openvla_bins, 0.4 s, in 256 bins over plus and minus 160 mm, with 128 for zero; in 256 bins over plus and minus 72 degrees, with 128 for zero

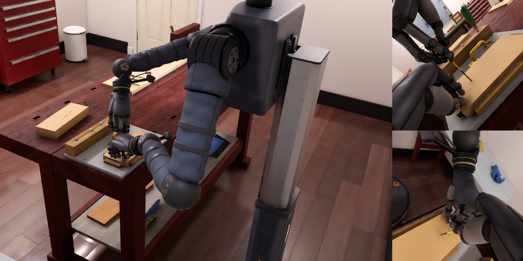R -253 1 1439, -7 86 51, 8 51 -85, 0, tips 13 48 122, 21 50 125, 2 55 125, -12 47 121, -28 50 109. L -259 91 1433, -33 64 69, 60 71 -37, 0, tips 14 -40 124, 21 -55 126, 4 -55 125, -12 -56 122, -28 -58 109. Base. Camera 848, 7 -86 -50

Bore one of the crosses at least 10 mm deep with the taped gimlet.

126 130 125 123 183 159 1 127 127 129 128 129 129 128 128 128 128 129 128 128 128 128 128 128 128 128 128 128 46 128 128 128 128 128 128 128 128 128 128 128 128 128 128 128 128 128 128
